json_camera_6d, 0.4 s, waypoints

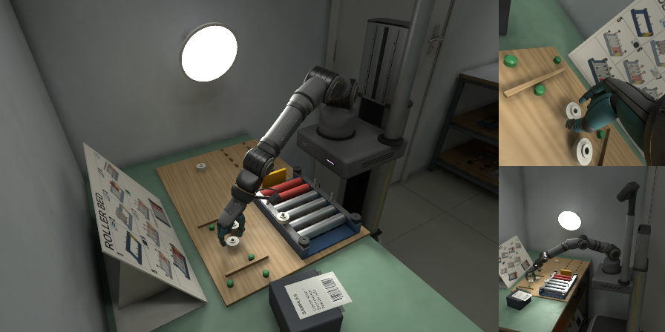R -46 192 817, 3 83 56, -78 37 -50, 25, tips 13 13 105, 12 65 106, 5 36 62. Base. Camera 647, -4 -83 -55
{"arm": {"position": [-0.046, 0.192, 0.817], "rotation": [0.619, 0.422, -0.663, -0.785, 0.367, -0.499], "gripper": 0.025, "thumb": [0.013, 0.013, 0.105], "index": [0.012, 0.065, 0.106], "middle": [0.005, 0.036, 0.062]}, "base": [0.000, 0.000, 0.000]}

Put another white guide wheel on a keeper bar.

{"arm": {"position": [-0.045, 0.202, 0.824], "rotation": [0.619, 0.422, -0.662, -0.785, 0.366, -0.500], "gripper": 0.002, "thumb": [0.013, 0.021, 0.105], "index": [0.012, 0.055, 0.106], "middle": [0.005, 0.036, 0.063]}, "base": [0.000, 0.000, 0.000]}
